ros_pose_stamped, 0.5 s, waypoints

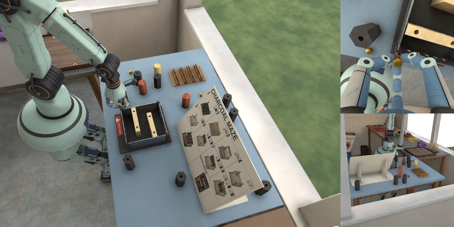R 243 -96 103, -1 1 -100, -24 -97 0, 14, tips 0 -15 146, 14 8 145, -12 7 145. Base. Camera 321 -721 932, 14 53 -84, 97 -24 1
pose: {position: {x: 0.2431, y: -0.0964, z: 0.1028}, orientation: {x: -0.992, y: 0.123, z: 0.007, w: 0.003}}
gripper: {position: 0.0139}
thumb: {thumb_x: 0.0000, thumb_y: -0.0148, thumb_z: 0.1459}
index: {index_x: 0.0136, index_y: 0.0082, index_z: 0.1454}
middle: {middle_x: -0.0123, middle_y: 0.0071, middle_z: 0.1451}
base: {forward: 0.0000, left: 0.0000, turn_left: 0.000}

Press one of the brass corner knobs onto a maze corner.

pose: {position: {x: 0.2435, y: -0.0951, z: 0.0919}, orientation: {x: -0.992, y: 0.123, z: -0.006, w: 0.011}}
gripper: {position: 0.0005}
thumb: {thumb_x: 0.0000, thumb_y: 0.0055, thumb_z: 0.1336}
index: {index_x: -0.0119, index_y: -0.0073, index_z: 0.1269}
middle: {middle_x: 0.0124, middle_y: -0.0053, middle_z: 0.1281}
base: {forward: 0.0000, left: -0.0002, turn_left: 0.000}
